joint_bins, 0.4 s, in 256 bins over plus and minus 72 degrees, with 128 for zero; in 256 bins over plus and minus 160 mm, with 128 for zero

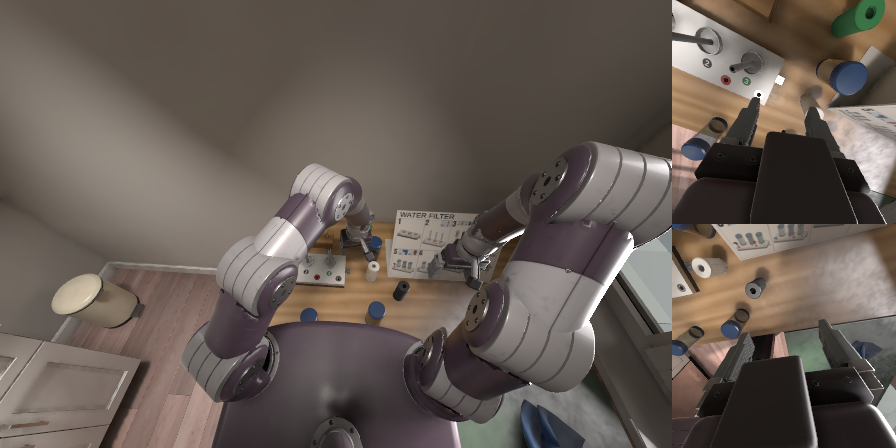R joints 24 11 22 123 2 23 -26, 326 -304 305, 0 1 -100, 0 -100 -1, 94. L joints -32 45 21 86 -12 24 58, 451 -29 196, 11 4 -99, 26 -96 -1, 66. Torso joints 872. Base. Camera 16 4 939, 59 4 -81, 7 -100 0

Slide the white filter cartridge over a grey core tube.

143 138 129 118 128 127 113 255 117 148 120 107 144 142 104 183 128 128 128 128
